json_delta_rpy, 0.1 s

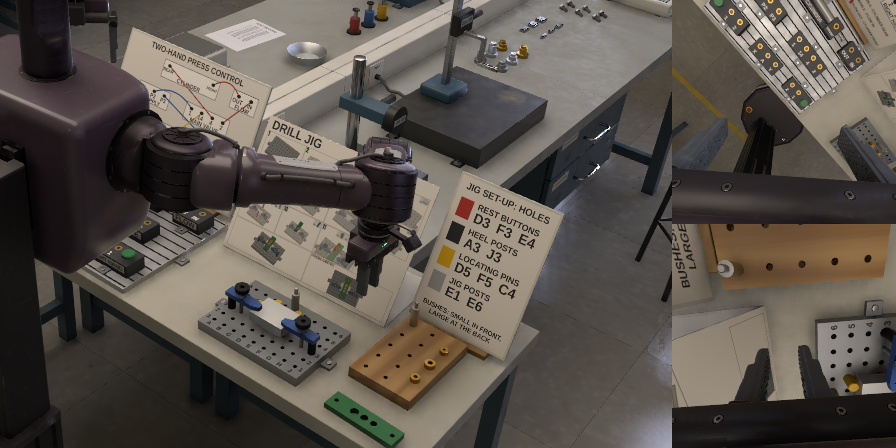R 500 -339 110, 0 0 -100, -100 9 0, 28. L 368 249 454, 0 0 -100, 64 -77 0, 110. Base. Camera -858 -992 1274, 73 39 -57, 52 -85 8

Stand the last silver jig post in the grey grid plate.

{"right": {"position": {"x": 9.4, "y": -18.9, "z": 0.0}}}
